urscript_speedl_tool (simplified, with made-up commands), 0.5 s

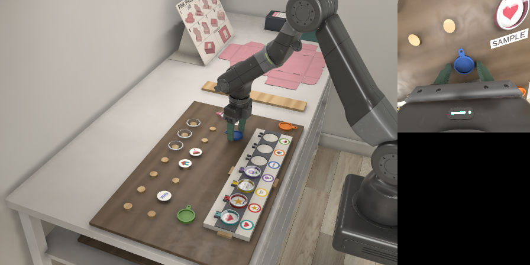R 147 856 1255, 0 100 0, 59 0 81, 62. Base. Camera 886, 1 56 83, 100 -2 0

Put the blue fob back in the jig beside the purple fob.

speedl(in_tool([0.000, 0.000, 0.002, 0.00, 0.00, 0.00]), a=5)
rq_move(154)
set_base([0.000, 0.000, 0.000])
